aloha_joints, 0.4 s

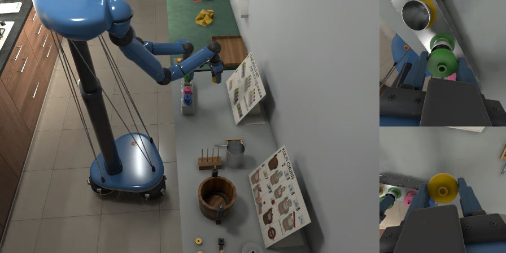R joints 0 25 90 0 -108 0, 597 -216 293, 12 0 -99, 0 -100 0, 52. L joints -24 19 74 0 -93 50, 510 24 151, 0 1 -100, 44 -90 -1, 51. Torso joints 843. Base. Camera -139 -1566 1587, 25 61 -75, 92 -38 0
[-0.422, 0.329, 1.293, -0.007, -1.622, 0.877, 0.55, 0.000, 0.436, 1.574, -0.002, -1.887, -0.002, 0.55, 0.843, 0.000, 0.000, 0.000]

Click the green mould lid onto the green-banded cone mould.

[-0.416, 0.333, 1.246, 0.000, -1.583, 0.880, 0.40, 0.000, 0.436, 1.574, -0.002, -1.887, -0.002, 0.41, 0.843, 0.000, 0.000, 0.000]
